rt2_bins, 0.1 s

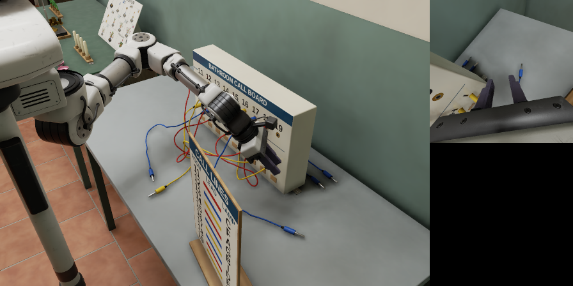R 694 -262 185, 45 -44 -78, -71 -70 -2, 32. Base. Camera 104 -848 885, 44 66 -60, 82 -57 -2

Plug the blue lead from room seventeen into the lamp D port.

0 127 117 112 127 126 115 180 128 128 128
